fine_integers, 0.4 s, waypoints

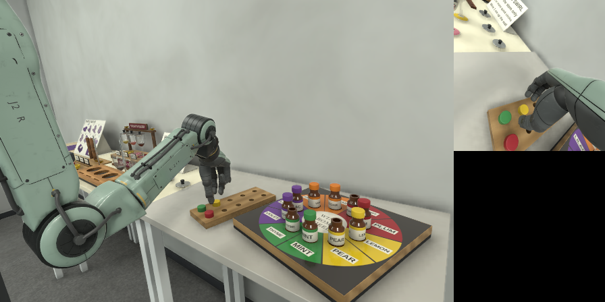R 402 341 60, 0 0 -100, 46 89 0, 48, tips 19 23 149, 31 90 150, 8 90 150, -13 48 79. Base. Camera 307 -401 384, 19 95 -24, 97 -22 -8
40206,34118,5981,-7389,-30487,2,4798,1937,2275,14869,3057,8967,14997,835,9000,14985,-1338,4798,7937,0,0,0

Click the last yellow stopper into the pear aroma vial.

40206,34118,5581,-7375,-30491,-37,4591,1938,2479,14869,3056,8769,14996,836,8802,14983,-1342,4862,7898,-2,-1,1
